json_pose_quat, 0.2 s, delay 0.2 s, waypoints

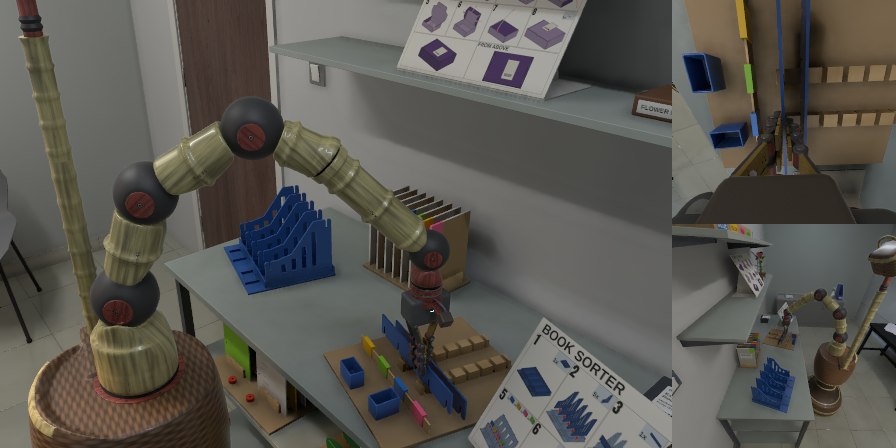R 588 -221 80, 0 0 -100, 100 -6 0, 3. Base. Camera -27 -1064 917, 40 81 -44, 90 -44 -1
{"arm": {"position": [0.588, -0.221, 0.080], "rotation": [0.000, 0.729, 0.685, 0.001], "gripper": 0.003}, "base": [0.000, 0.000, 0.000]}

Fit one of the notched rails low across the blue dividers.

{"arm": {"position": [0.565, -0.109, 0.150], "rotation": [-0.001, 0.729, 0.685, 0.001], "gripper": 0.000}}
